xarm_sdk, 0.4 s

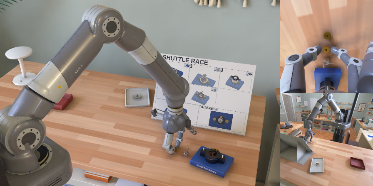R 612 -77 27, 0 0 -100, 99 17 0, 25, tips 0 -25 176, 30 117 164, 0 23 178, -30 117 164. Base. Camera -292 -786 1013, 60 59 -54, 69 -73 -3
arm.set_servo_cartesian([611.5, -77.4, 26.5, 179.8, 0.3, 99.9])
arm.set_gripper_position(138)
arm.move_thumb(0.0, -25.3, 175.6)
arm.move_index(30.3, 117.1, 163.7)
arm.move_middle(0.0, 22.7, 178.1)
arm.move_ring(-30.3, 116.7, 164.0)
base.move(0.0, 0.0, 0.0)

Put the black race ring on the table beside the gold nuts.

arm.set_servo_cartesian([612.4, -79.8, 55.1, 179.8, 0.2, 99.8])
arm.set_gripper_position(193)
arm.move_thumb(0.0, -32.4, 176.0)
arm.move_index(30.3, 124.1, 157.0)
arm.move_middle(0.0, 29.9, 178.2)
arm.move_ring(-30.3, 123.5, 158.5)
base.move(0.0, -0.1, 0.0)
